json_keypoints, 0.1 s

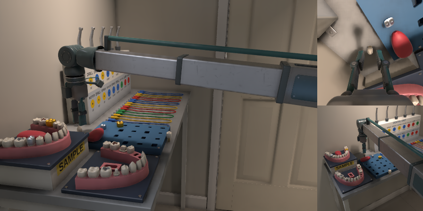R 992 -131 917, 0 0 -100, -84 54 0, 30. Base. Camera 538 674 1241, 19 -94 -30, -98 -20 -1
{"arm": {"points": [992.0, -131.2, 1036.6, 1013.0, -144.4, 916.6, 971.3, -117.5, 916.6]}, "base": [0.0, 0.0, 0.000]}

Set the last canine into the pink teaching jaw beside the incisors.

{"arm": {"points": [992.9, -130.9, 1030.1, 1014.0, -144.2, 910.2, 972.3, -117.4, 910.1]}}
